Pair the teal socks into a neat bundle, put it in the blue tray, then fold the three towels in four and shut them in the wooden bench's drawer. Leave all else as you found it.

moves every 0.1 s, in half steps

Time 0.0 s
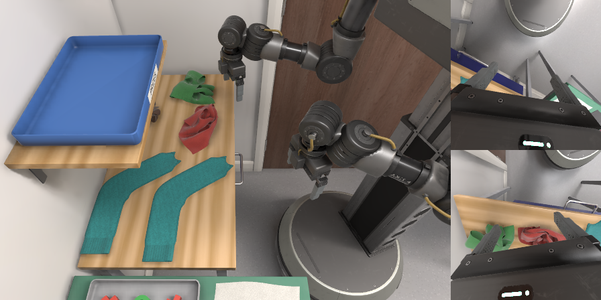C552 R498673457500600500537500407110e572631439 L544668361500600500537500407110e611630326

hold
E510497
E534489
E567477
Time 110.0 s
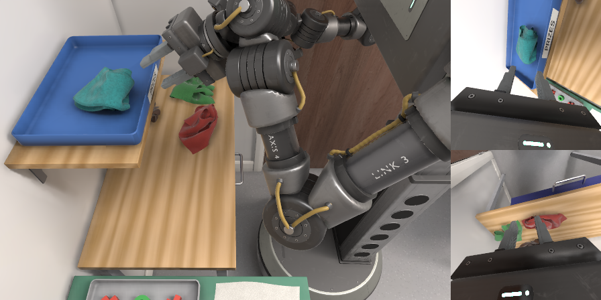C552 R516656450469595500499500400035e603622472 L462582362418556512555583492041e525611310

hold
hold
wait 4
E501500
E510500
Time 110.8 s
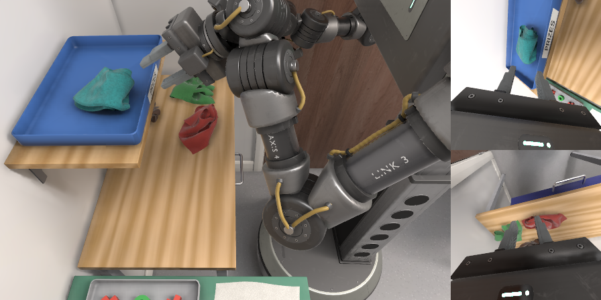C552 R516656450469595500499500400035e603622472 L462582362418556512555583492041e525611310

E526500
E548500
E571500
E594500
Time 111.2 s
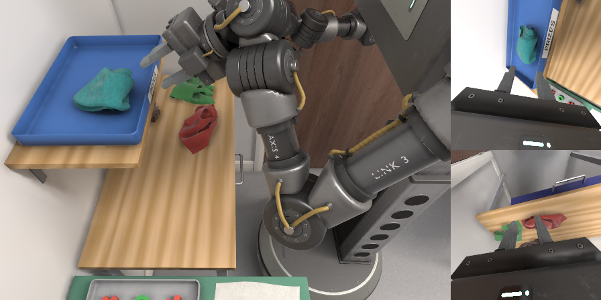C552 R516656450469595500499500400035e603622472 L462582362418556512555583492041e525611310

E615500
E633500
E650500
E663500
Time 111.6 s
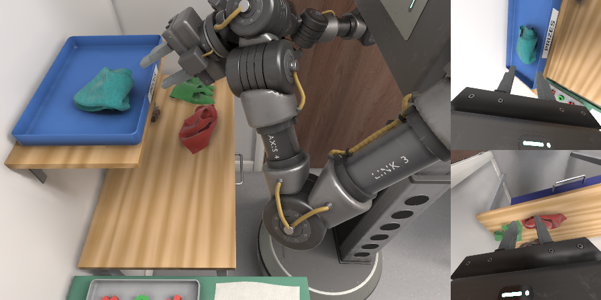C552 R516656450469595500499500400035e603622472 L462582362418556512555583492041e525611310

E674500
E682500
E685500
E685500
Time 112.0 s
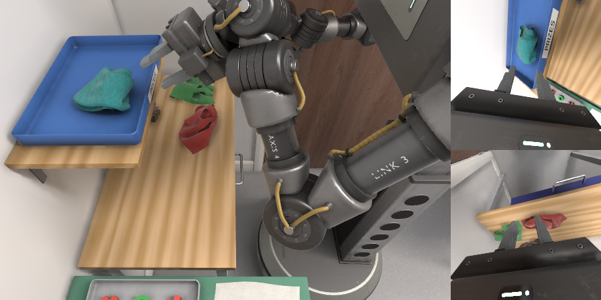C552 R516656450469595500499500400035e603622472 L462582362418556512555583492041e525611310

E683500
E678500
E668500
E654500
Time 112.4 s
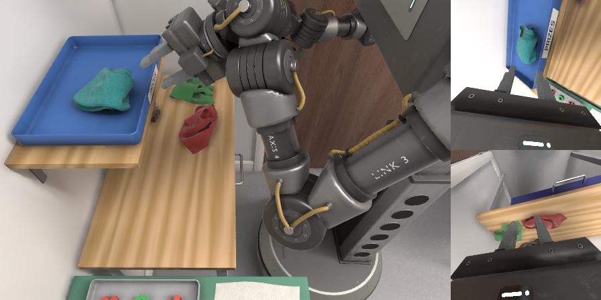C552 R516656450469595500499500400035e603622472 L462582362418556512555583492041e525611310

E638500
E620500
E600500
E578500
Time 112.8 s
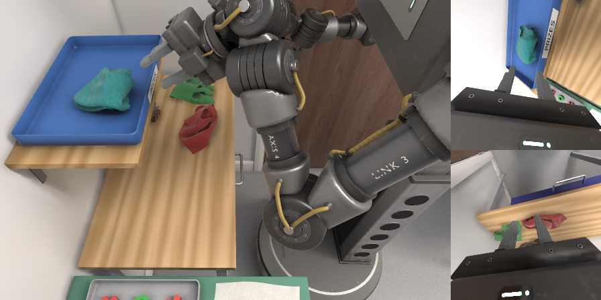C552 R516656450469595500499500400035e603622472 L462582362418556512555583492041e525611310

E554500
E531500
hold
hold
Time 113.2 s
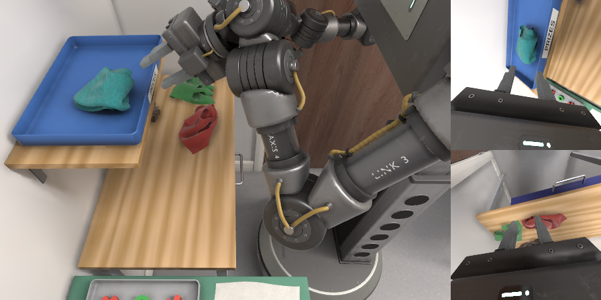C552 R516656450469595500499500400035e603622472 L462582362418556512555583492041e525611310

hold
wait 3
E498500
E485503
E461507
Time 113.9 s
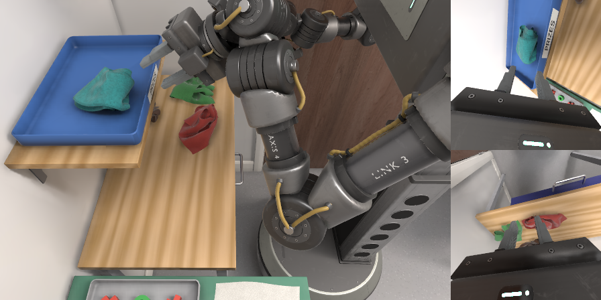C552 R516656450469595500499500400035e603622472 L462582362418556512555583492041e525611310

E430512
E400516
E373520
E353524
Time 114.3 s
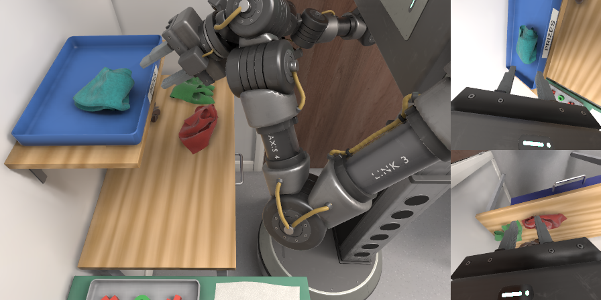C552 R516656450469595500499500400035e603622472 L462582362418556512555583492041e525611310

E340526
E336527
E340526
E354524
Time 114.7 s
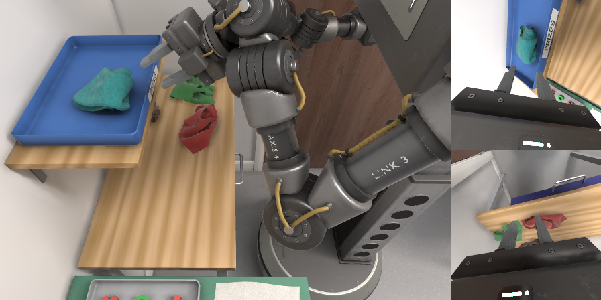C552 R516656450469595500499500400035e603622472 L462582362418556512555583492041e525611310

E374520
E401516
E433511
hold
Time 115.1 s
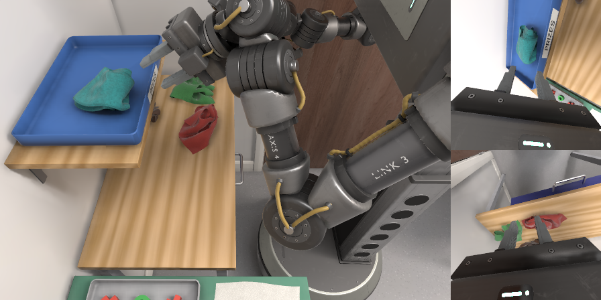C552 R516656450469595500499500400035e603622472 L462582362418556512555583492041e525611310

hold
hold
hold
hold
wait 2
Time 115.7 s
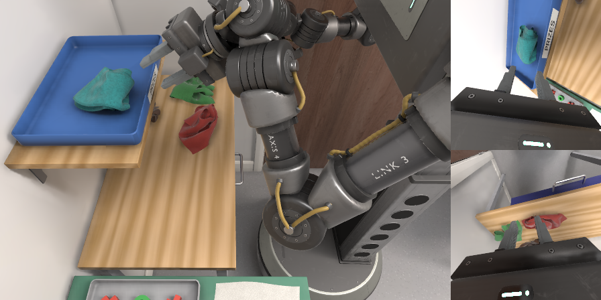C552 R516656450469595500499500400035e603622472 L462582362418556512555583492041e525611310

B497500500
B487500500
B472500500
B458500500
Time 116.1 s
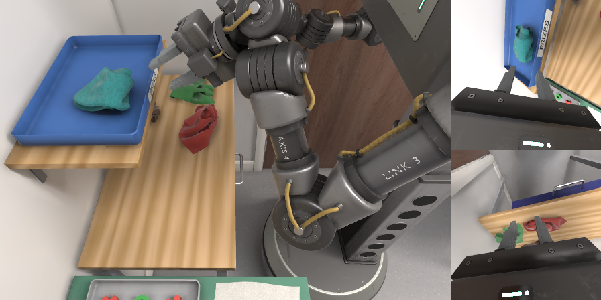C552 R522656450470595500499500400035e608622472 L468583362418556512556583492041e531611310

B447500500
B443500500
B442500500
B449500500
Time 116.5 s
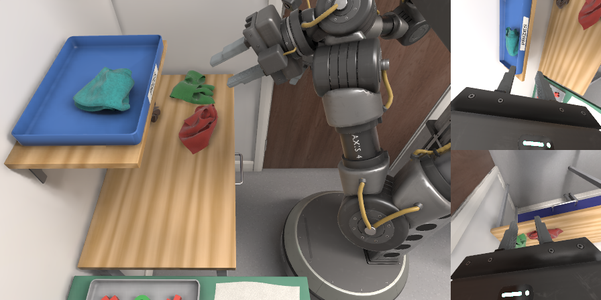C552 R549656449469595500499500400035e632622472 L495581362418556512555583492041e555611309

B458500500
B470500500
B486500500
hold
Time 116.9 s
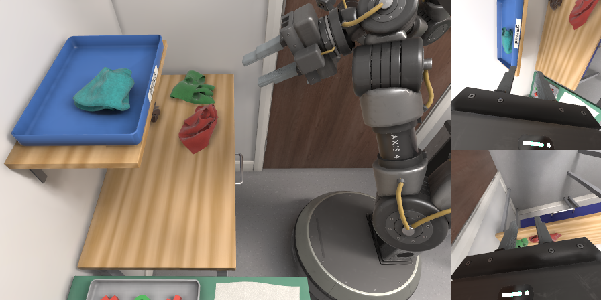C552 R560655449469595500499500400035e646622472 L506581362418555512555583492041e568611309

hold
hold
hold
hold
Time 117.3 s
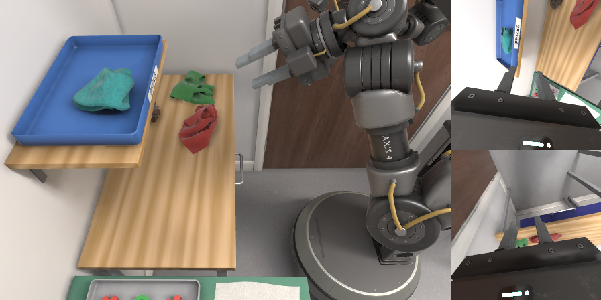C552 R558656449469595500499500400035e645622472 L504582362418556512555583492041e568611309

hold
hold
hold
hold
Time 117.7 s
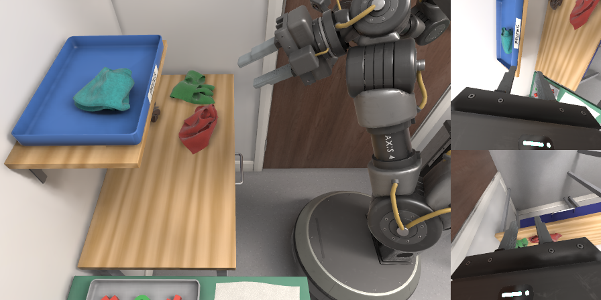C552 R558656449469595500499500400035e645622472 L504582362418556512555583492041e568611309

hold
R502502500 L504500500
R502510500e500512500 L502510500e500512500
R500524500e500526502 L500526500e500526500
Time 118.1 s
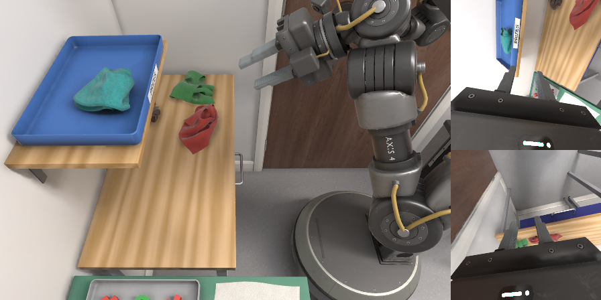C552 R559658449469595500499500400035e645622471 L505584362418556512555583492041e568612309

R498540500e500538500 L498540500e500538500
R498550500e503542492 L498550500e503542494
R500550500e503544492 L500550500e503544494
R502546500e504544496 L502546500e502544496
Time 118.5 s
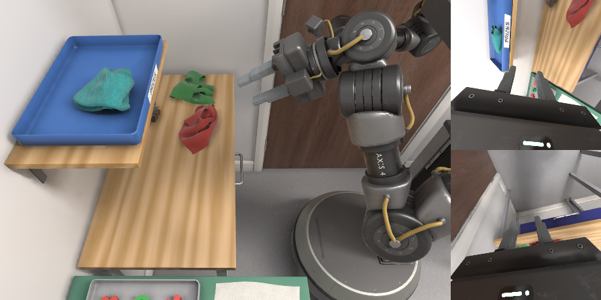C552 R558668449469595500499500400035e646631470 L505594362418556512555583492041e568620308

R502542500e500542500 L500540500e500542500
R500540500e500540502 L500540500e500542500
R498542500e500542500 L500542500e500542500
R500542500e500542500 L500542500e500542500
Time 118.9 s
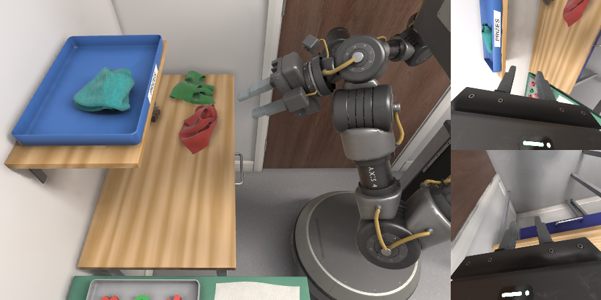C552 R558676449469595501499500400035e646640470 L505602362418556512555583492041e568629308

R500540500e500542502 L500540498e500542502
R502540500e500542502 L500540498e500542502
R500536500e499540506 L500536500e498540504
R500526500e493538513 L500526502e493536511
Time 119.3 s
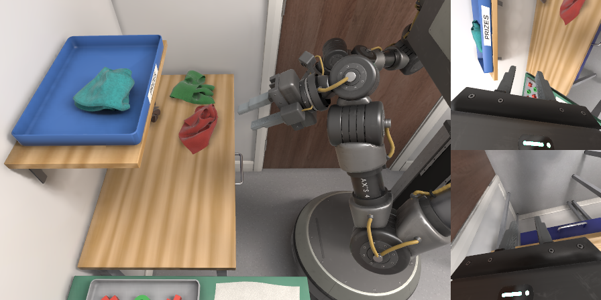C552 R558685449469595501499500400035e646649470 L505611362418556512555583492041e568638308

Re495522511
R500502500 L500502500
hold
hold
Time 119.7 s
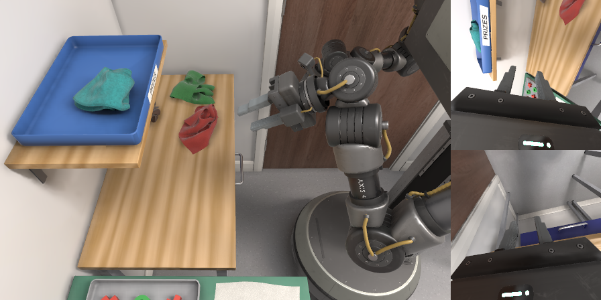C552 R558686449469595500499500400035e645652472 L505612362418556512555583492041e568641309

hold
R498502498500498500500 L498504502
R494504497 L498506502496502498500
R491508493502494502500 L496508502494504499500
